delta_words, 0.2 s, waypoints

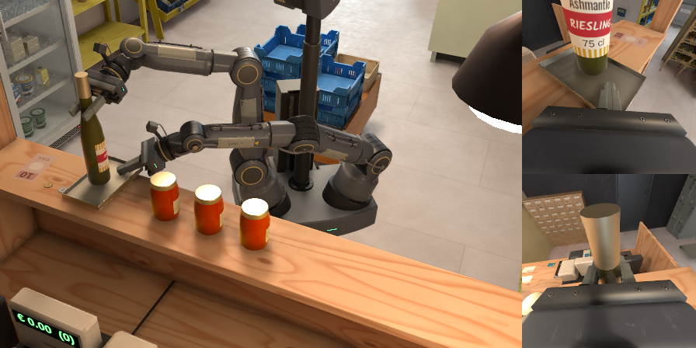R -429 737 1238, -46 34 -82, -87 0 49, 32. L -365 956 1303, -90 42 -14, -16 0 99, 0. Camera 2207, 1 59 80, 100 -2 0

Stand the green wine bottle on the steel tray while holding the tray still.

R right 1 up 2 close 16 L down 6 away 1 tipright 1 open 1
